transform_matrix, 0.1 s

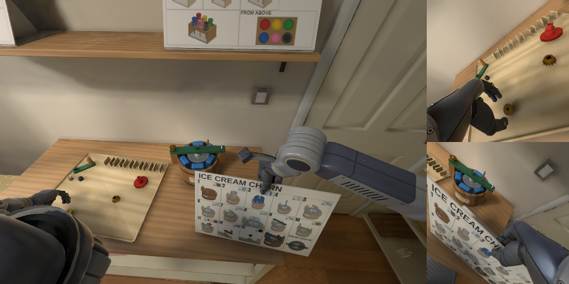R 415 -45 1139, -27 -4 -96, 94 22 -27, 0, tips 17 41 124, 20 54 126, 4 52 125, -12 50 121, -27 48 109. L 243 716 913, 0 0 -100, -95 -31 0, 43, tips 15 -18 124, 24 -76 125, 6 -76 126, -10 -40 66, -21 -39 59. Base. Camera 112 25 1598, 69 20 -69, 28 -96 0
right matrix: -0.219 0.938 -0.271 0.415 0.976 0.216 -0.039 -0.045 0.021 -0.273 -0.962 1.139; gripper: 0.000; thumb: 0.017 0.041 0.124; index: 0.020 0.054 0.126; middle: 0.004 0.052 0.125; ring: -0.012 0.050 0.121; little: -0.027 0.048 0.109
left matrix: 0.309 -0.951 -0.001 0.243 -0.951 -0.309 0.001 0.716 -0.001 0.001 -1.000 0.913; gripper: 0.043; thumb: 0.015 -0.018 0.124; index: 0.024 -0.076 0.125; middle: 0.006 -0.076 0.126; ring: -0.010 -0.040 0.066; little: -0.021 -0.039 0.059
base: 0.000 0.000 0.000

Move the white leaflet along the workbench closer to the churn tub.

right matrix: -0.278 0.922 -0.269 0.412 0.960 0.273 -0.057 -0.022 0.021 -0.274 -0.962 1.139; thumb: 0.017 0.071 0.108; index: 0.019 0.033 0.116; middle: 0.005 0.044 0.121; little: -0.027 0.048 0.108
left matrix: 0.309 -0.951 -0.001 0.243 -0.951 -0.309 0.001 0.716 -0.001 0.000 -1.000 0.913; thumb: 0.015 -0.017 0.124; little: -0.021 -0.039 0.060
